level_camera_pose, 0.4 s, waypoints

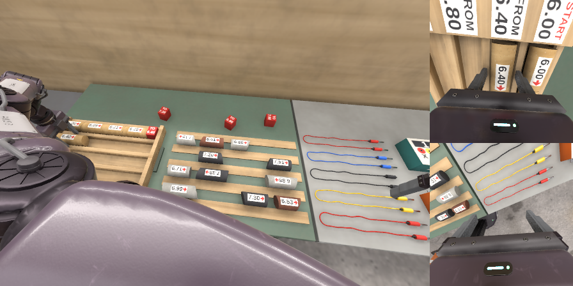R 487 395 88, 0 100 0, 90 0 -44, 110. L -643 607 418, 0 100 -1, 11 1 99, 63. Base. Head 26 57. Camera 653, 0 84 54, 100 0 0
R622599272500600500590500456110 L339652354500600499511501599063 B500500500 E500500

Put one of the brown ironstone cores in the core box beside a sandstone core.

L340642355
